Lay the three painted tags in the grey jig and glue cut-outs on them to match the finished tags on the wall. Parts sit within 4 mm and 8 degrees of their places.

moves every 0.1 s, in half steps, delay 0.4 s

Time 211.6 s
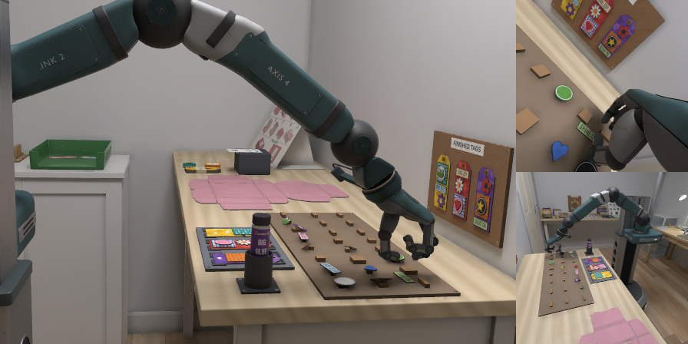C510 R564574488500600498598500521012t517528607i517566608m506543574e461476466

R500514500
R500508500
R500504500
hold
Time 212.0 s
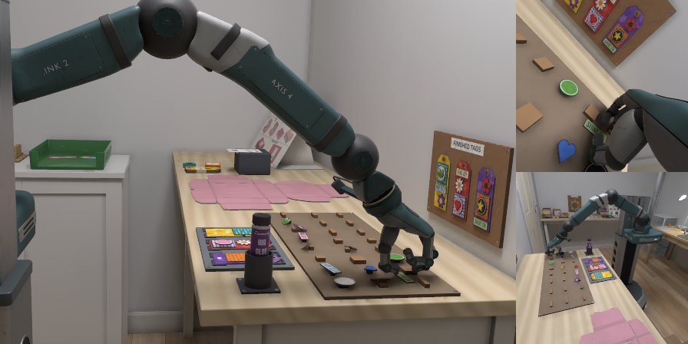C510 R564580489500600498598500521012t517528607i517566608m506543574e463480467

Rt501505499i501495500
hold
hold
Rt500502500i500496500
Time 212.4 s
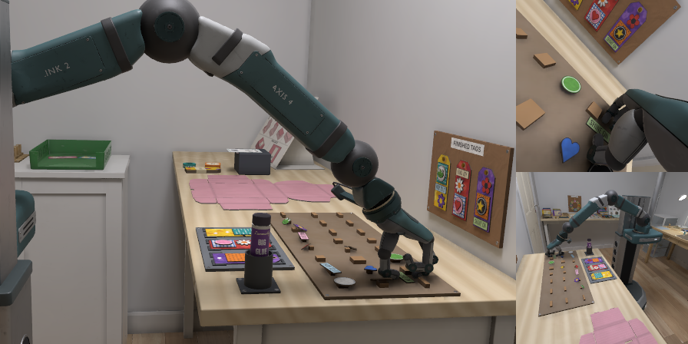C510 R564582489500600498598500521012t517528607i517566607m506543574e464481467

Ri500496500
Rt500502500
Rt500499500i500499500
Rt500501499i500498499m500500497
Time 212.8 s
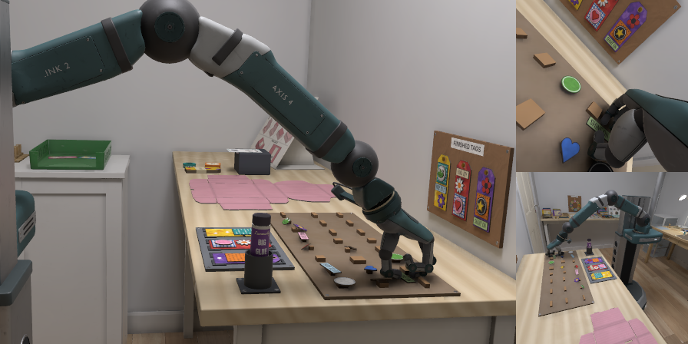C510 R564582489500600498598500521005t518532606i518562607m506543574e464481467

hold
Rt500503499i500497499m500500497
Rm500500497
Rm500500497
Rm500500497
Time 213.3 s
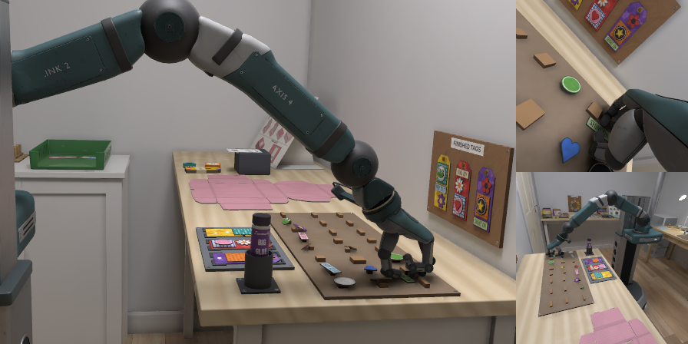C510 R564582489500600498598500521004t518532606i518559607m506543574e464481467

R500498500m500500497
R500490500
R500478500
R500468500
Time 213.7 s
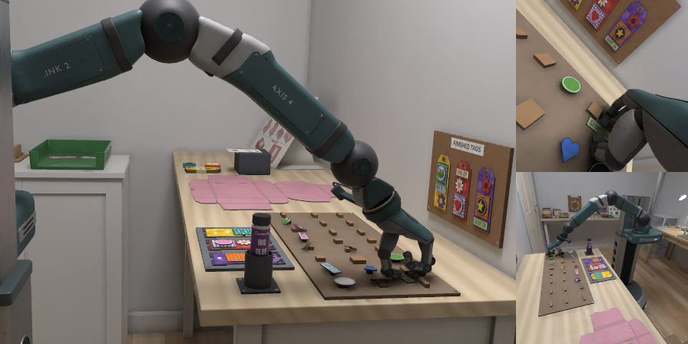C510 R564582489500600498598500521004t517533607i518559607m507544569e464481467

R500466500
R500470500
R500478500
R500488500
